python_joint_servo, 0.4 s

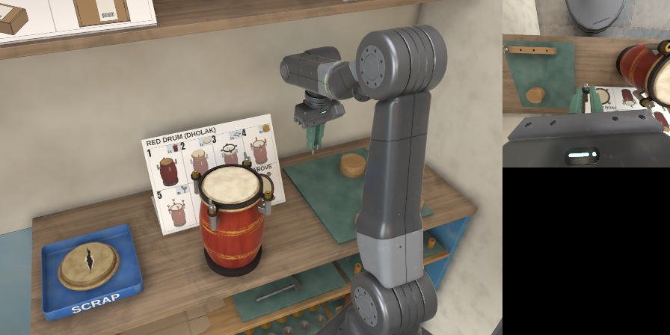R joints 21 24 83 -1 73 -8, 464 -228 333, -1 -1 -100, 22 97 -1, 12. Torso joints 474. Base. Camera -112 510 967, 59 -52 -62, -66 -75 0
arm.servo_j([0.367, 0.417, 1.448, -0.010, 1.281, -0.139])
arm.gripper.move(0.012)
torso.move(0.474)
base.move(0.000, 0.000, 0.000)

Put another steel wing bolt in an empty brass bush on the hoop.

arm.servo_j([0.137, 0.414, 1.323, -0.008, 1.408, -0.142])
arm.gripper.move(0.000)
